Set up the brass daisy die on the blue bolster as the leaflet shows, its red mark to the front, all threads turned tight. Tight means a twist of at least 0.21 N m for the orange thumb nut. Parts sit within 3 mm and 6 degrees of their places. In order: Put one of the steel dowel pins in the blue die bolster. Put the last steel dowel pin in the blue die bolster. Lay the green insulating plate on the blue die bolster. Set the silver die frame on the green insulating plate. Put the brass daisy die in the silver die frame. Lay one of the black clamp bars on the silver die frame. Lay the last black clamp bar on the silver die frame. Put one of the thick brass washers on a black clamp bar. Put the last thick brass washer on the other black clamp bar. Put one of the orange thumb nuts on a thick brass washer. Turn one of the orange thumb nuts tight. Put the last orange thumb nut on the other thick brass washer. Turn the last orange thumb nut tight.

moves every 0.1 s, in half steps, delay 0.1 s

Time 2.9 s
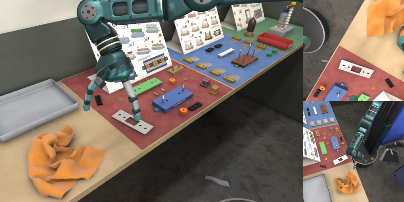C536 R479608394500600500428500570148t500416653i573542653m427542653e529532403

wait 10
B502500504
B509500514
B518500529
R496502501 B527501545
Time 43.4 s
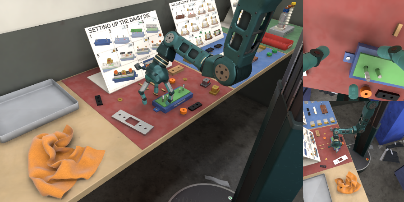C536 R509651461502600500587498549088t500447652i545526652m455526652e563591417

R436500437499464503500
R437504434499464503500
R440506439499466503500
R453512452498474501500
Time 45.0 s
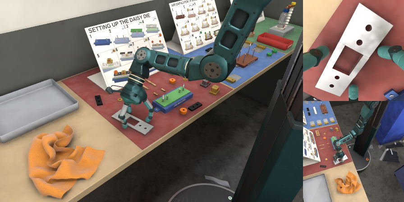C536 R487661439500600499559501581089t500447652i546526652m454526652e553589420

hold
R502506499500500500500i501501501
Rt500503500i498499501m503498501
Rt500509500i493496500m508496500
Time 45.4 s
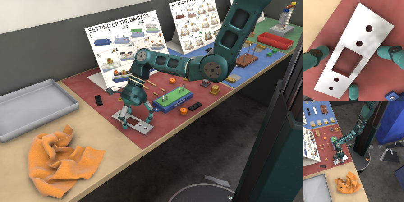C536 R487662439500600500559500581089t500447652i545526652m454526652e552589420

Rt500512495i489494494m511494495
Rt500511492
Rt500503501m506496498
Rt500511502i489493497m508495503
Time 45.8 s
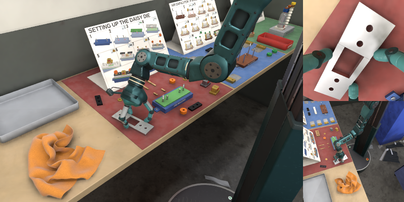C536 R488662439500600500559500581074t500454649i538522648m461523649e553589420

Rt500518500i482490495m516490501
Rt500522496i478487491m523487496
Rt500523495i479488491m523486494
Rt500524494m521488494
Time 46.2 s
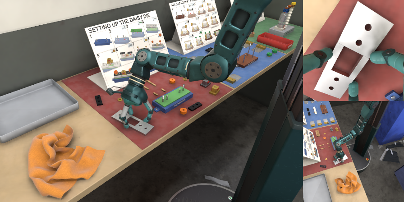C536 R488662439500600500559500581068t500453652i533519646m464521651e553589420

Ri483490492m518489494
R497504499t500524494i485490493m515490495
R497496499t500523495i486491494m513491496
R497486499t500522495i488491495m511492497
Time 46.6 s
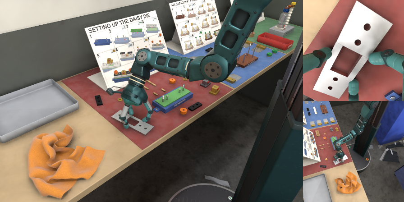C536 R488662439500600499559501581065t500452652i531518646m467519651e553589420

R501470502500504500500t500521496i490491496m510492497
R510456508500510500500i490491496m509492497
R528446520500530500500i491491496m508492497
R547444534500548500500t500520496i492491497m508492498
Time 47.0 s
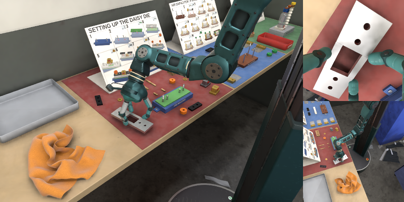C536 R488657440500600500561501579064t500452652i530518646m467519651e555590419

R557454542500560500500i492491497m507491498
R558468543500564500500i493490496m507491497
R558480543500566500500i493490496m507490497
R558486543500566500500i494490496m507490497
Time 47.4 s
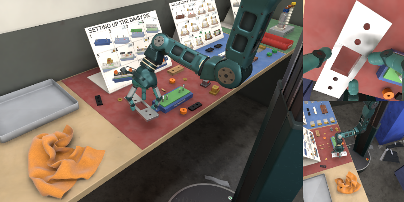C536 R498647447499600499586501550064t500452652i530518646m467519651e564591413

R556488544501566497500i494490496m506490497
R555486543501566497500i494490496m506490497
R557486542502566499500i494489497m505490498
R557488542500566500500i495489497m505490498
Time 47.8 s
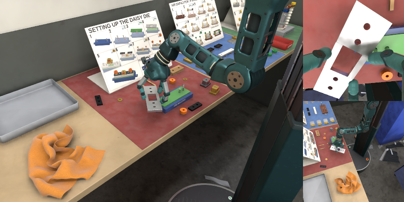C536 R510645456500600499600500505064t500452652i530518646m467519651e570591407

R554488541500566500500i495489497m505490498
R554490541502566499500i495489497m505490498
R554492541502566499500i495489497m504489498
R553498539501562497500i495489497m504489498
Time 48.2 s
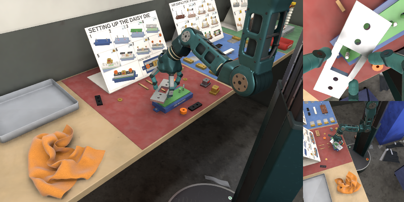C536 R521642465499600499591501459065t500452652i530518646m467519651e573590402

R541506533501550497500i495489497m504489498
R527512523502534499500i495490497m504489498
R515510512502518499500i496490497m504488498
Ri495490497m504488498
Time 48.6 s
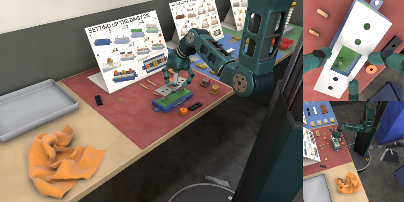C536 R530643472499600499570500429065t500452652i530518646m467519651e572590400

Ri495490497m504488498
Ri495490497m504488498
Ri495490497m504488498
R500502500502500499500i495490497m504488498
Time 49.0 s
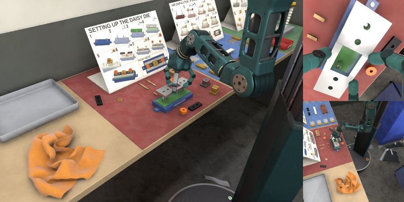C536 R531644472499600500568500427065t500452652i530518646m467519651e573590400

R501508502503502498500i495490497m504488498
R501510502i495490497m504488498
R500510500i495490497m504488498
R500510500i495490497m504488498
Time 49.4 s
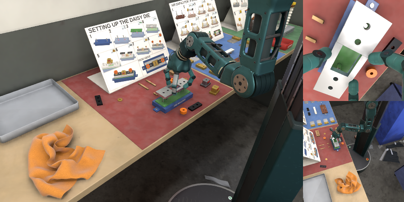C536 R531645472501600501568500426065t500452652i530518646m467519651e573590400

R500512500i495490497m503488498
R500512500i495490497m503488498
R500510500i495490497m503488498
R500510500i495490497m503488498
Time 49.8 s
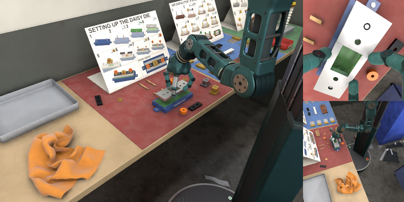C536 R531648472501600501568500426065t500452652i530518646m467519651e573590400

R500510500i495490497m503488498
R500510500i495490497m503488498
R500510500i495490497m503489498
R500510500i495490497m503489498
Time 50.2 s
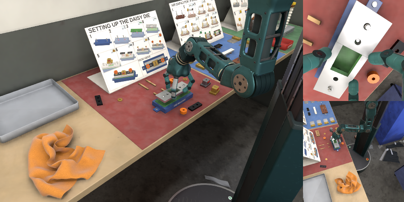C536 R531650472501600501568501426065t500452652i530518646m467519651e573590400

R500510500i495490497m503489498
R500510500i495490497m503488498
R500512500i495490497m503488498
R500512500i495490497m503488498
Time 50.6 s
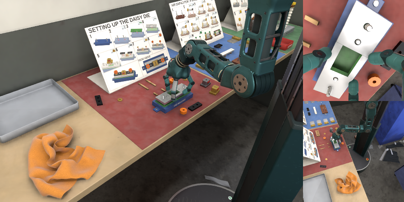C536 R531652472500600501568501426065t500452652i530518646m467519651e573590400

R500510500i495490497m503489498
Ri495490497m503489498
Ri495490497m503489498
Ri495490497m503489498
Ri495490497m503489498
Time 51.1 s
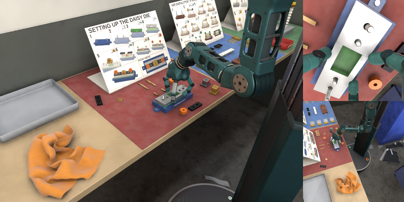C536 R531655472500600501568501426065t500452652i530518646m467519651e573590400

R500502500t500515497i496494498m503492498
Rt500505500i499497500m501497500
Rt500499500i500500501m500500501
Rt500499500i501501502m499501501
Rt500499500i502501504m498501501
Rt500498500i503502505m498501501
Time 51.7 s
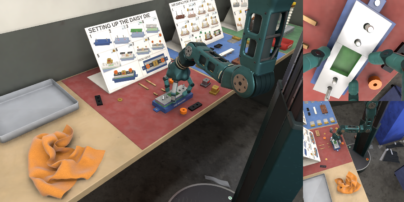C536 R531655472500600501568501427068t500449652i531518647m465520652e573590400

R500500500t500496500i504502505m496502501
Ri503502503m496502500
Rt500499500m498501500
Rt500502500i506504500m496502500
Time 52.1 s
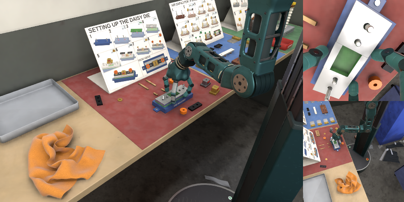C536 R531655472500600501568501426077t500446652i536521653m462522653e573590400

R500498500t500504500i507504500m496502500
R500482500t500503500m496502500
R506466501t500502500i496498496m503498498
R527450511500498500500t500507500i490494489m509495491
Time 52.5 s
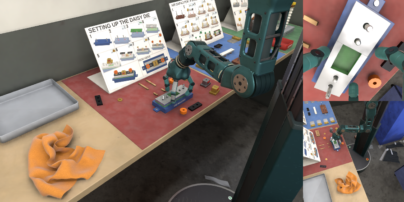C536 R531652472500600501568501427082t500449652i542524653m458524653e573590400

R554448524498494501500t500512493i490494488m510494488
R579462536498492501500t500512491i493496491m510494487
R594484543499490498500t500511487i496498493m504498493
R599500547499488498500t500505493i497498496m503498496
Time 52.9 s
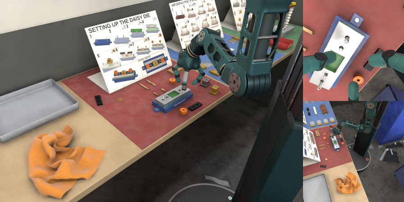C536 R543644477499600501571501429053t500462645i529517640m471517639e570590400

R601508548499486498500
R601512548499486498500t500501499
R600514546499484498500t500502497
R595522542500482500500t500502498
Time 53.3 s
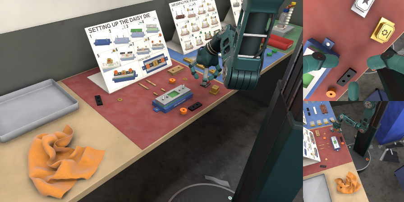C536 R564645487500600500577500436048t500466639i527516637m473516637e567591409

R585532537500484500500t500501502i496498498m503498498
R555538526499488498500t500499502i500500499m500500499
R529536514t500501498i501500500m499500500
R511524505501498497500t500501497
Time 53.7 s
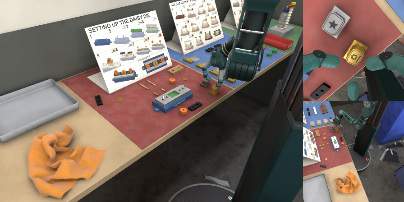C536 R578652494499600500583501445045t500467639i526515636m474515636e571590421

hold
R499500498
hold
R500502500
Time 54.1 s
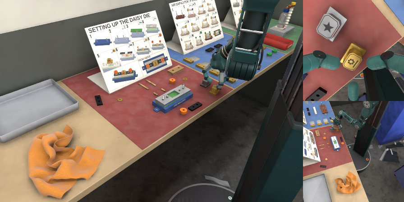C536 R579654494500600500583500445046t500468636i527516636m473516636e572590423

R500512500500502500500
R500522500500506500500
R499530498
R499532498
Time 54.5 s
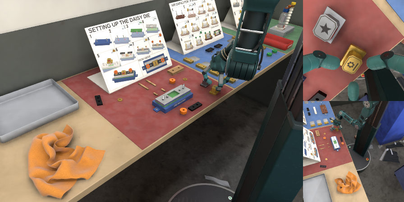C536 R579657494500600500582500443046t500468636i527516636m473516636e572590422

R500526500
R500518500
hold
R500504500500502500500
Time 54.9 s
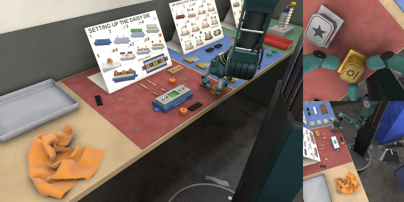C536 R579662494500600500582500443046t500468636i527516636m473516636e572590423

hold
Rt500504500i495497500m505497500
Rt500510500i491495500m509495500
Rt500511500i490494500m510494500
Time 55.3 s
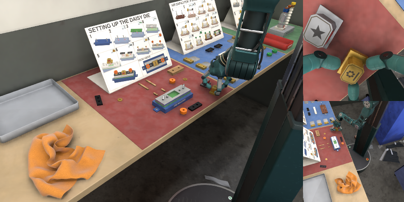C536 R579662494500600500581500442041t500471636i525514636m475514636e572590423

Rt500511500i491495500m509495500
Rt500497499i499499499m501500499
Rt500500497i495497495m505497495
Rt500504495i490494492m510495492
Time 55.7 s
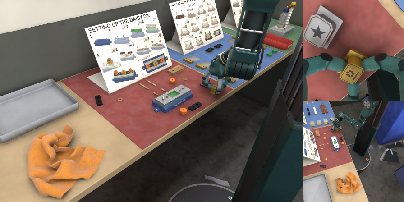C536 R579662494500600500581500442029t500477638i520512638m480511638e572590423

Rt500508495i488493491m511494492
Rt500507496i489493493m511494493
hold
Rt500504498i492495495m507496496
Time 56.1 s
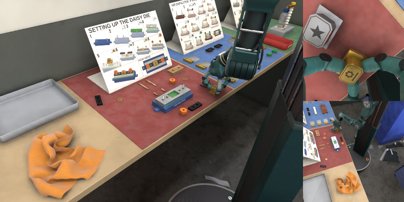C536 R579662494500600500581500442028t500477635i519511636m481511636e572590423

hold
hold
hold
R496482498
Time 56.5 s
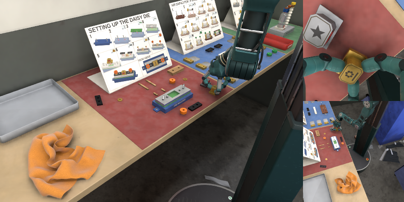C536 R579662494500600500581500442028t500476635i519511636m481511636e572590423

R487466494500502500500
R458458484500506500500
R429456473500510500500
R410458462500512500500i491494495m508495495
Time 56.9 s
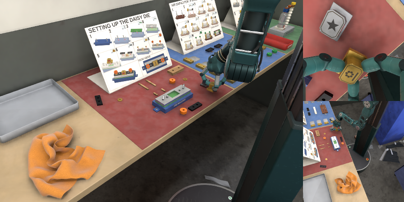C536 R574656492500600500580500440028t500477635i519511636m481511636e570590420

R403460459500514500500t500506497i490493493m509494494
R401464460501512502500i489493492m510493493
R400464461501510502500i489493492m510493493
R400468461501510502500i489493492m510493493
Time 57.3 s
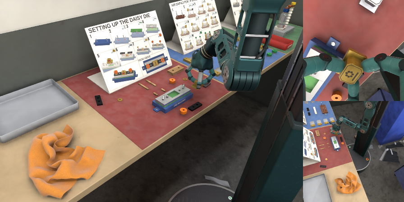C536 R554648484501600500574500433028t500477635i519511636m481511636e567591407

R400474461500510500500i489493492m510493493
R405492462498508501500i489492492m510493493
R416514467499508503500
R445532479
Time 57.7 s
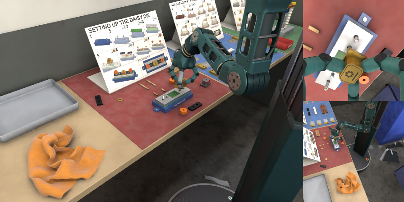C536 R536644477501600500571499429028t500477635i519511636m481511636e570590402

R475536491i489492492m510493493
R493522497i489492492m510493493
R499508498i489492492m510493493
Ri489492492m510493493
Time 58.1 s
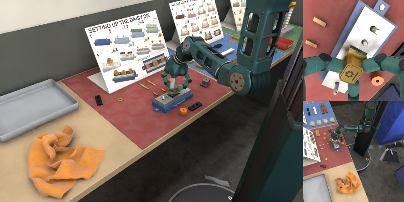C536 R528651474500600500569500427028t500477635i519511636m481511636e571591403

Ri489492492m510493493
Ri489492492m510493493
R503502501497500499500i489492492m510493493
R506504501493502497500i489492492m510492493
R503506501i489492492m510492493
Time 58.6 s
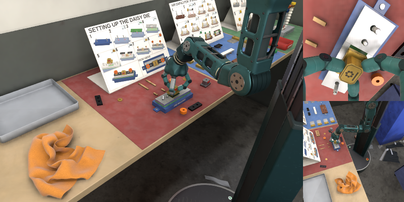C536 R529651474500600499569499428028t500477635i519511636m481511636e571591403

R501504502i489492492m510492493
R502506499i489492492m510492493
R502508499i489492492m510492493
R501510497i489492492m510492493
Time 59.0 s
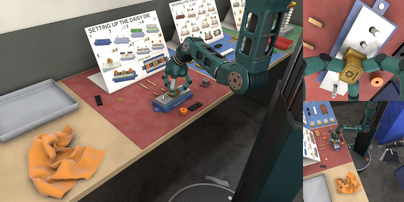C536 R529653474501600497568497427028t500477635i519511636m481511636e571591404

R500510500i490492492m510492493
R500510500i490492492m510492493
R500508500i490491492m510492493
R500504500i490491492m509492493
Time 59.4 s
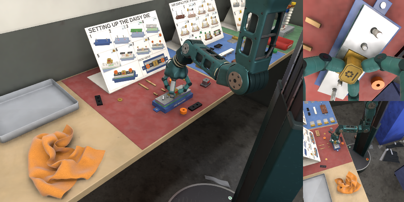C536 R529655474501600497568497427028t500476635i519511636m481511636e571591404

Ri490491492m509492493
Ri490491492m509492493
Ri490491492m509492493
R500498500i490491492m509492493 B500500500
Ri490491492m509492493
Ri490491492m509492493
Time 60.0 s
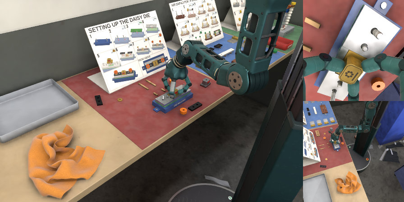C536 R529655474501600497568497427028t500476635i519511636m481511636e571591404

Ri490491492m509492493
R500500500t500505498i491492494m508493494
Rt500502499i496497498m504497498
Rt500499500i501500500m499500500
Rt500499500
Rt500498500i502501500m498501500
Rt500498500i502501500m498501500
Rt500495500i505503500m495503500
Ri505503500m495503500
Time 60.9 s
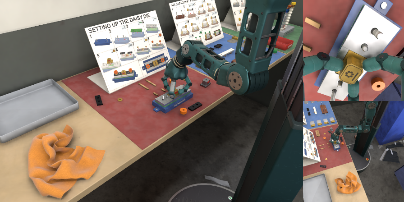C536 R529655474501600497568497427034t500473636i521512636m479512636e571591404

Rt500497501
Rm498501500
Rm499501500
R500488500
R502472499500496500500t500499500i502501500m498501500
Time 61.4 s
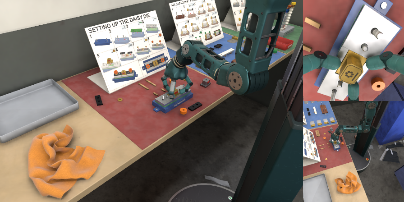C536 R529655474501600497568497427043t500469637i526515636m474515636e571591404

R509466496500486500500
R521470491500472500500
R527480490501464502500
R527490490499462503500
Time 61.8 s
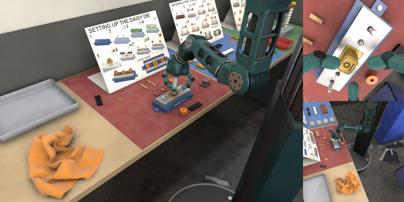C536 R531650473501600497575497434046t500469636i528516636m473516636e571591403

R527498490498462501500
R528502491500460500500
R529504490501460502500
R528504488501460502500
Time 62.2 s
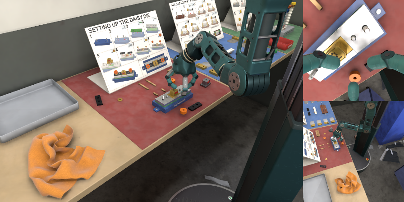C536 R537648471501600498590498457047t500469636i528516636m473516636e570590401

R528504488500462500500
R528506488500462500500
R529508490500462500500
R529510490500460500500
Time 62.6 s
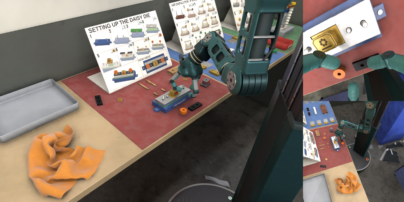C536 R543649469500600499599500483047t500469636i528516636m473516636e569590401

R529516490500460500500
R529524490500462500500
R523534492500470500500
R516538494500482500500
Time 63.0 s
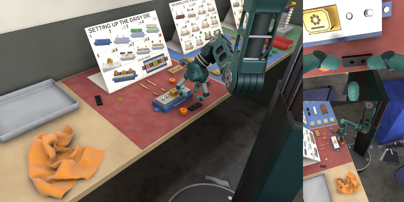C536 R549653467500600500599500511047t500469636i528516636m473516636e567591403

R507528496500492500500
R502512499
hold
hold
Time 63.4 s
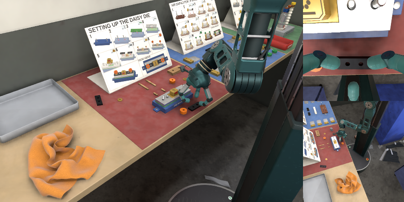C536 R551658466500600500598501520047t500469636i528516636m473516636e567591404

R499510503
R499522503502500499500
R499530503
R499532503
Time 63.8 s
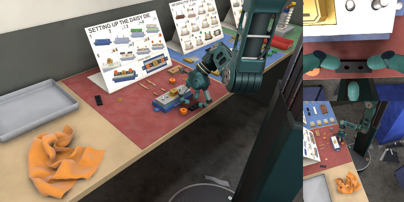C536 R551661466500600500598500520047t500469636i528516636m473516636e567591405

R499526503
R500518500
R500510500
hold
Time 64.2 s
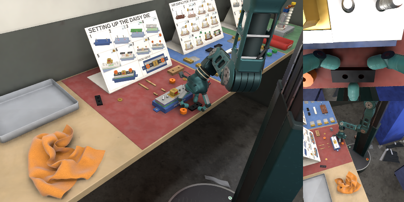C536 R550666467500600500598500520047t500469636i528516636m473516636e567591406

hold
Rt500502501i498499501m502499501
Rt500507501i493496501m507496501
Rt500511500i490494500m510494500
R501504497t500508500i492495500m508496500
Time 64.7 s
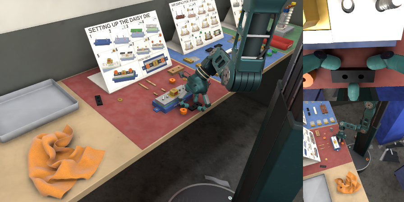C536 R550666467500600501598500520043t500471637i526515637m474515636e567591406

Rt500500499i499499498m502499498
Rt500501497i496498496m505497496
Rt500503496i494496494m508495494
hold
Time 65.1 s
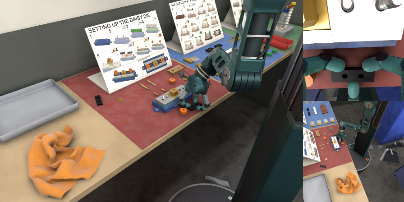C536 R551666467500600501598500520032t500476636i521512636m478513636e567591406

Rt500506498i492495496m510494496
hold
hold
R499482498m511494495
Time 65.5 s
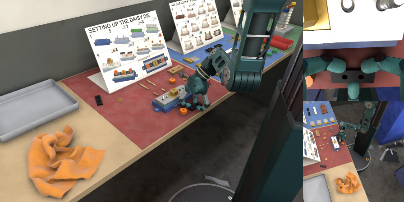C536 R551666467500600500598500520029t500478635i519511634m478513635e567591406

R494462499
R472440502500496500500
R446428502500494500500
R418434504500494500500
